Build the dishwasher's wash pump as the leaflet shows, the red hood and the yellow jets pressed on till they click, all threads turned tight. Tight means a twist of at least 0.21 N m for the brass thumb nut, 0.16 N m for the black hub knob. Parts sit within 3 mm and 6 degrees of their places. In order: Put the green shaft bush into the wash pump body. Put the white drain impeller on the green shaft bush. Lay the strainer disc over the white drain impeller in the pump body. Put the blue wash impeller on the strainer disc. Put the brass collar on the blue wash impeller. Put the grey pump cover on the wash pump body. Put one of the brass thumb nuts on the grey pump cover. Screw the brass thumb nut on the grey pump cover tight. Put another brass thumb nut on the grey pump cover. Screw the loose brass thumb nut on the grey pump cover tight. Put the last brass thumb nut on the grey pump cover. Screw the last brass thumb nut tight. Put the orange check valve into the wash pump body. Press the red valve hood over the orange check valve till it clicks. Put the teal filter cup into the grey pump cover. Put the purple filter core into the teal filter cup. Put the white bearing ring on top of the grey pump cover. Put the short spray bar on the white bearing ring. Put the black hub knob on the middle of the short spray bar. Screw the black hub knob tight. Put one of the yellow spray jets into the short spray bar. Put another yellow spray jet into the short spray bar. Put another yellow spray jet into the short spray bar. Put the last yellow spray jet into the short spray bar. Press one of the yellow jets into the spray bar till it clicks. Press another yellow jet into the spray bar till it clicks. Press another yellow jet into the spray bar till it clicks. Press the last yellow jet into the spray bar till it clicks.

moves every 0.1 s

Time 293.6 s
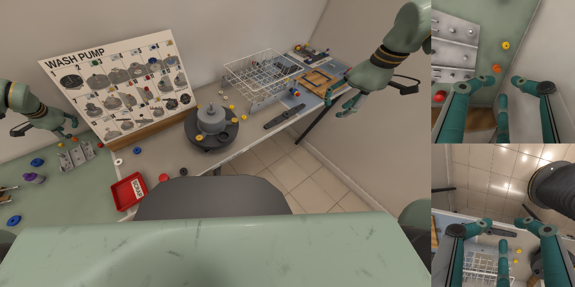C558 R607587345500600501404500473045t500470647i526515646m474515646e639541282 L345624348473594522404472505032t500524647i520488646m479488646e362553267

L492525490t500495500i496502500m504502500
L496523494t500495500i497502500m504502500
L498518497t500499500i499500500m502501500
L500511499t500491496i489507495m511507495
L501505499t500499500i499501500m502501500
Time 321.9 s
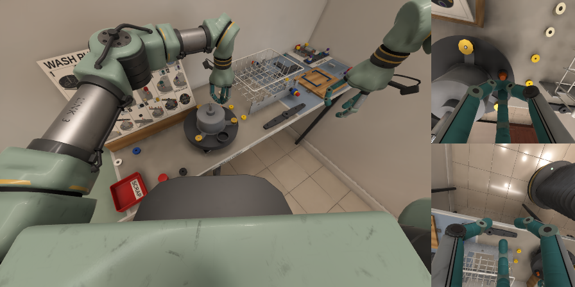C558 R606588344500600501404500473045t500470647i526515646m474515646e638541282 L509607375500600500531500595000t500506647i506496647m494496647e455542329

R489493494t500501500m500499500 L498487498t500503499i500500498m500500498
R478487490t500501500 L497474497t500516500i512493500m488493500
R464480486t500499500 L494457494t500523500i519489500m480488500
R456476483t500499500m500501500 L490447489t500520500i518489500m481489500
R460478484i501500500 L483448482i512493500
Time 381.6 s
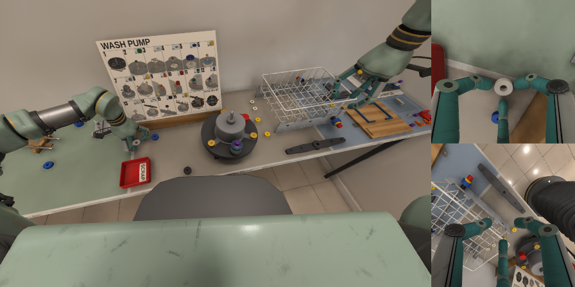C558 R607578345499600500412499453045t500469646i527515647m474515646e638536283 L415639342500600500414500550040t500528633i524486633m476486632e373565287

L500506499
hold
hold
L498500499t500495500i496502500m503502500
Lt500494500m504502500
Li496502500m504502500
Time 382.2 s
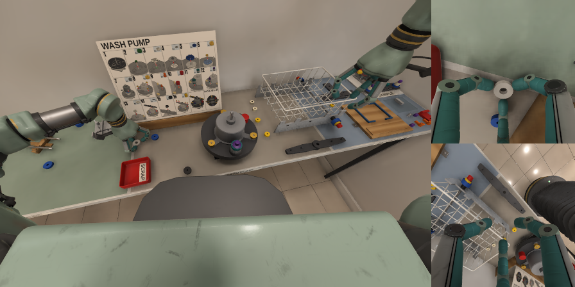C558 R607578345499600500412499453045t500469646i527515647m474515646e638536283 L414641342500600500414500550034t500524633i521488632m478487632e373566287

Lt500497500i496502500m504502500
Lt500498500i496502500m504502500
L500498499t500498500i499501500m504502500
L500489499t500501499i498501499m502501499
L503477499t500498498i495503497m505503497
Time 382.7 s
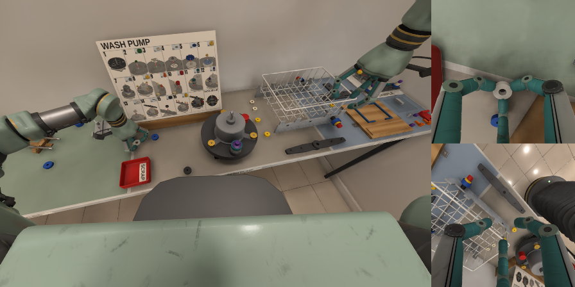C558 R607578345499600500412499453045t500469646i527515647m474515646e638536283 L414640342500600500414500550028t500522633i519489633m481489633e372566287

L513462499500503500500t500495496i491505494m508505494
L527453499500506500500m508504495
L544452500500511500500
L556456500500514500500t500496498i492504496
L565461500500517500500
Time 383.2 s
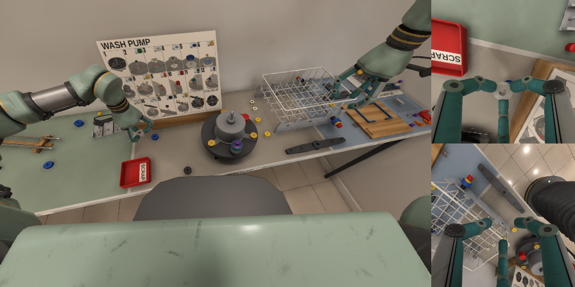C558 R607578345500600500412500453045t500469646i527515647m474515646e638536283 L429621343500600501420499560026t500521631i518490631m482490632e377558295

L569465500500519500500e537480543
L570467500499520500500
L570467500499521500500
L570467500500520500500
L570467500500520499500
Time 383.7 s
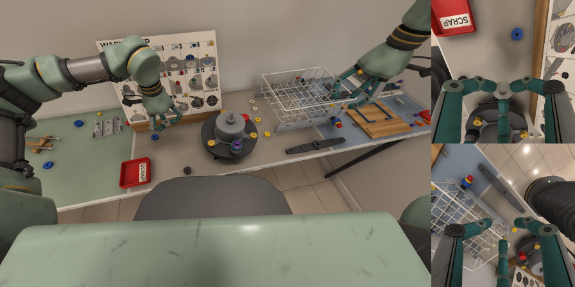C558 R607578344500600500412499453045t500469646i527515647m474515646e638536283 L457607343499600500440500580026t500521631i518490632m482491631e397548314

L570467500500518499500
L569467500500517499500
L569468500500513500500
L569468500500509500500
L567468500500505499500
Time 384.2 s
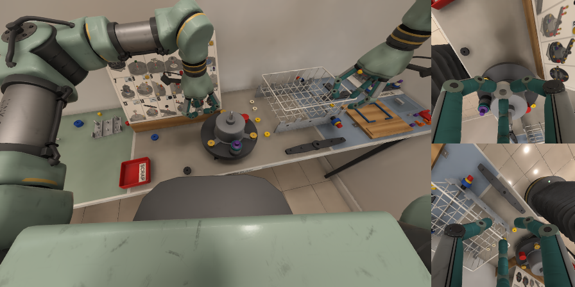C558 R607578344499600500412499453045t500469646i527515647m474515646e638536283 L490592343499600500463500593026t500521631i518490632m482491631e426537326

L563471500
L553482499
L542494499
L525506499
L511512500
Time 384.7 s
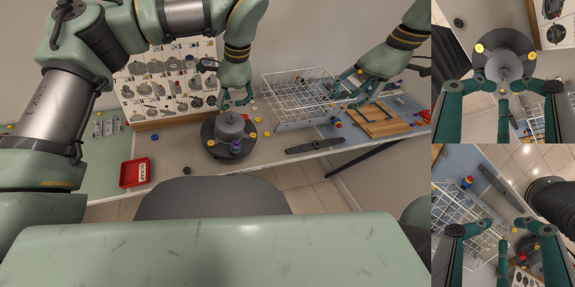C558 R607578344499600500412499453045t500469646i527515647m474515646e637536283 L516585344500600500466500594026t500521631i518490632m482491631e448532328

L501512500
L499508499i493505495
hold
L499500498
hold
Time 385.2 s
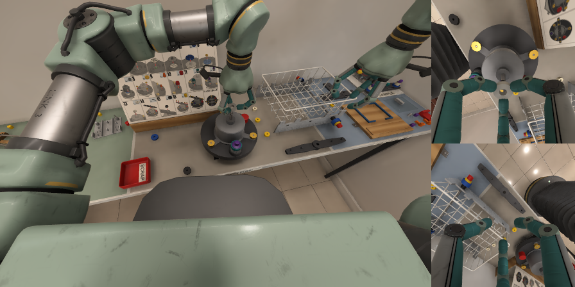C558 R607578344499600500412499453045t500469646i527515647m474515646e637536283 L518588344500600500466500594026t500522631i518490631m482491631e449534329

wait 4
L498498498
hold
hold
L498499499
hold
hold
hold
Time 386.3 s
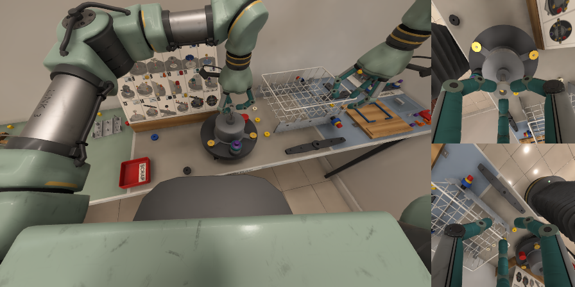C558 R607578344499600500412499453045t500469646i527515647m474515646e637536283 L517588344500600500466500594026t500522631i518490631m482491631e448534329

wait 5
L499504498
L500509498
L500513498
L501513498500500499500
L500510498
